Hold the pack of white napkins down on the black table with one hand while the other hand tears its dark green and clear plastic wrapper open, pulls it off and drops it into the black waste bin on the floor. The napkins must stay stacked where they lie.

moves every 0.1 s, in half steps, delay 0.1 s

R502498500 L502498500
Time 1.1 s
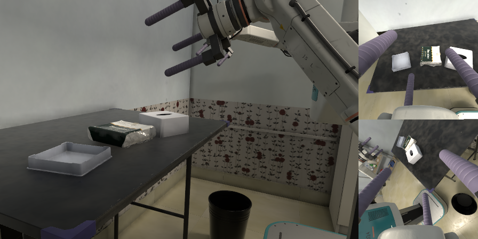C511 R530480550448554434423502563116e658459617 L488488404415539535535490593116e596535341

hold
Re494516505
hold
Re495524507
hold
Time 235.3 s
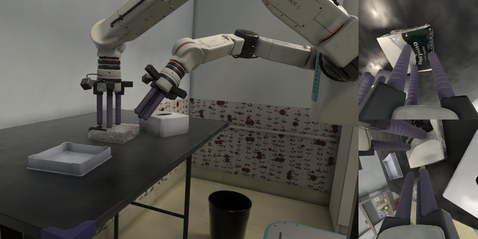C511 R471534436447575460477533592018e567468536 L448543440500600500401500517046e530437404

L509510487500470500500
L509510487500466500500
L511510485500464500500
L511510485500464500500
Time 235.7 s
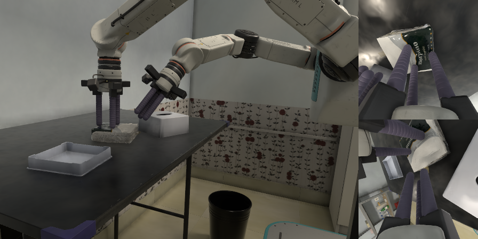C511 R471534436447575460477533591018e567468536 L449543438500600500400500493046e531436403

L512510485500462500500
L512510485498460500500
L512510485498462500500e501496510
L513510487500464500500e501496508
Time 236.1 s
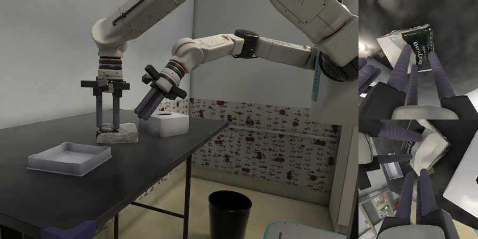C511 R471534436447575460477533591018e567468536 L450543435499600500406499465046e533434403

L513510485500464500500
L513510487498466498500
L513510487498468498500
L513510489500472500500
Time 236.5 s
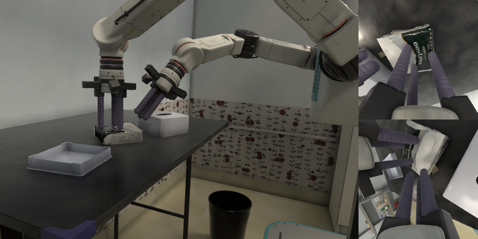C511 R471534436447575460477533592018e567468536 L452543433500600500416500445046e534432404

L511510491500476500500
L511510491498480500500
L508510495498488500500
hold
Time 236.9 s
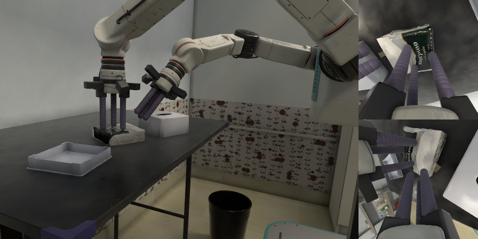C511 R471534436447575460477533592018e567468536 L453543431500600500427500432046e535430404

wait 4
R500498500
hold
hold
hold
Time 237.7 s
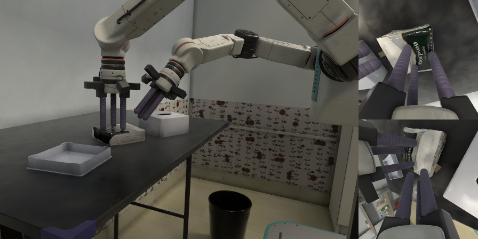C511 R471534436447575460477533592018e567468535 L453543431500600500427500431046e535430404

R494508499
R485518495
R481522494498500500500
R483520496 L506508497
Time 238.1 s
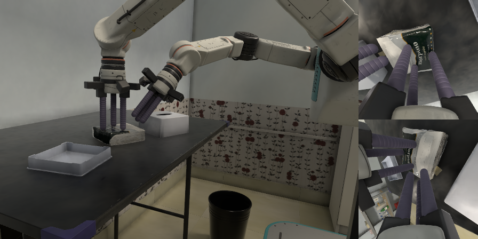C511 R468537435447575460477533591018e566470534 L453543431500600500427500431046e535430404

R492518499 L506498497
R498514500500500502500 L506486497
R502512502 L504476500
R504510502 L502468504500502500503
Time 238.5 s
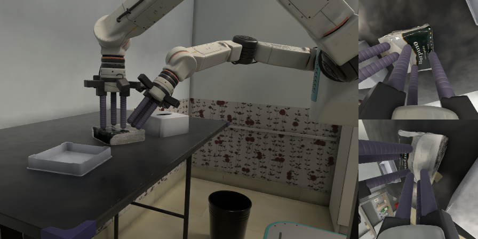C511 R466541435447574459477534591018e566474532 L453540431500600500427500431046e536429403

R504512502 L497478508500516500500
R504514502 L487494513498532500507
L484502516498538500500
R502512500 L484500518500538500506
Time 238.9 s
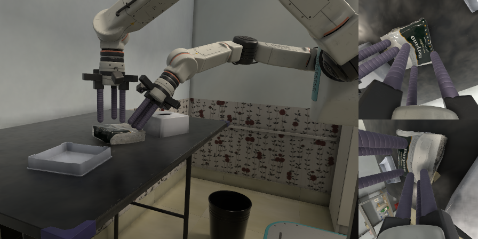C511 R466542435446574459477534591018e566475532 L451538433500600499415499447053e535430404

L486498518500538500500
L486498516500538500507
L486498518500538500500
L486500518500538500509
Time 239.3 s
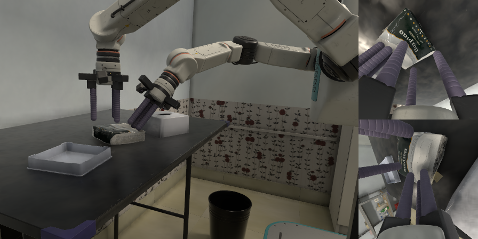C511 R466542435446574459477534591018e566475532 L448538437500600499403500474066e532434405

L486500518500538500500e484520518
L486500516500538500508
L484498518500538500500
L486498516500536500510
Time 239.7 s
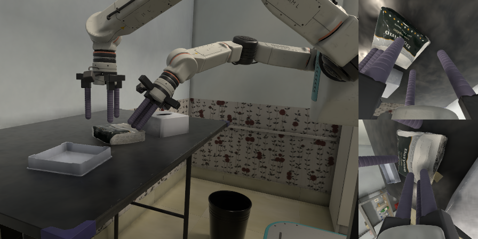C511 R466542435446574459477534591018e566475532 L444538441500600499400500503083e529438408

L486498516500536500500
L486500516500538500510
L486500518500538500500
L486500518500538500510
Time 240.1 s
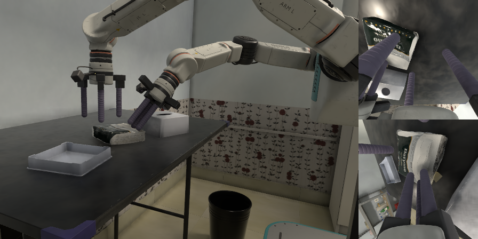C511 R466542435446574459477534591018e566475532 L440539444500600499405501532104e527442410

L484498518500538500500
L486504516500534500500
L493524511500522502500
L498544502
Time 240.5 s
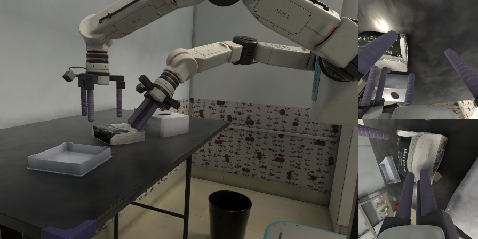C511 R466542435446574459477534591018e566475532 L437541447500600498416501554114e524446413

L502544500500500500500
L502534500
L502522502
L502514500
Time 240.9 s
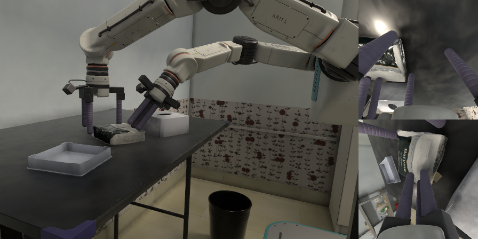C511 R466542435446574459477534591018e566475532 L437549447500600498416501554114e522450413

L502506500
hold
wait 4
L500500500
hold
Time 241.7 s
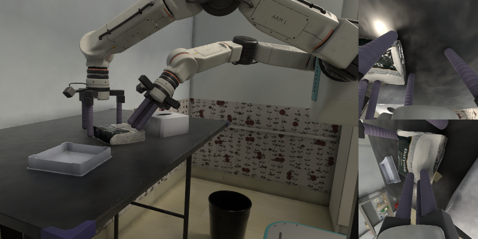C511 R466542435446574459477534591018e566475532 L437550447500600498416501554114e522451413

hold
L502498500
hold
L504498500500502500497
R504514502 L510498501498508502500e503494506
R504516502 L512500501498512502494
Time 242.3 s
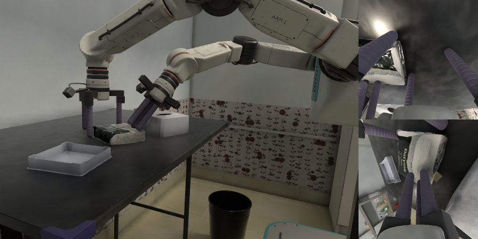C511 R466542435446574459476534591018e566475532 L438550447500600498417501556111e523450413

L512498501498512502500
R502516500 L510500499500508500495
L508498499500504500500
L506498499500502500494
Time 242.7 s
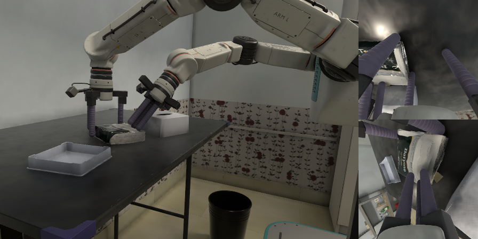C511 R466542435446574459476534591018e566475532 L439550447498600498421500561103e524448412

L504498498
L503500494500498500493
L503500492500496500500
L501500494500496498493
